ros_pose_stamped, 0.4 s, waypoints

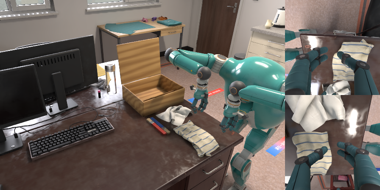R 406 -88 97, 0 0 -100, -100 -2 0, 24, tips 0 -21 145, 12 20 146, -12 20 146. L 408 114 99, 0 0 -100, 100 1 0, 23, tips 0 21 145, 12 -20 146, -12 -20 146. Base. Camera 1256 599 810, -48 -72 -51, -83 55 1
right_pose: {position: {x: 0.4064, y: -0.0879, z: 0.0965}, orientation: {x: 0.714, y: -0.700, z: -0.001, w: 0.002}}
right_gripper: {position: 0.0238}
right_thumb: {thumb_x: 0.0000, thumb_y: -0.0212, thumb_z: 0.1450}
right_index: {index_x: 0.0115, index_y: 0.0195, index_z: 0.1465}
right_middle: {middle_x: -0.0115, middle_y: 0.0199, middle_z: 0.1463}
left_pose: {position: {x: 0.4079, y: 0.1137, z: 0.0988}, orientation: {x: 0.705, y: 0.709, z: -0.001, w: 0.002}}
left_gripper: {position: 0.0233}
left_thumb: {thumb_x: 0.0000, thumb_y: 0.0207, thumb_z: 0.1455}
left_index: {index_x: 0.0115, index_y: -0.0197, index_z: 0.1460}
left_middle: {middle_x: -0.0115, middle_y: -0.0197, middle_z: 0.1462}
base: {forward: 0.0000, left: 0.0000, turn_left: 0.000}

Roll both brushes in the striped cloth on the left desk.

right_pose: {position: {x: 0.4312, y: -0.0879, z: 0.0726}, orientation: {x: 0.714, y: -0.700, z: -0.001, w: 0.002}}
right_gripper: {position: 0.0248}
right_thumb: {thumb_x: 0.0000, thumb_y: -0.0213, thumb_z: 0.1450}
right_index: {index_x: 0.0115, index_y: 0.0196, index_z: 0.1471}
right_middle: {middle_x: -0.0115, middle_y: 0.0200, middle_z: 0.1462}
left_pose: {position: {x: 0.4481, y: 0.1065, z: 0.0749}, orientation: {x: 0.705, y: 0.709, z: -0.001, w: 0.002}}
left_thumb: {thumb_x: 0.0000, thumb_y: 0.0197, thumb_z: 0.1455}
left_index: {index_x: 0.0115, index_y: -0.0198, index_z: 0.1460}
left_middle: {middle_x: -0.0115, middle_y: -0.0195, middle_z: 0.1463}
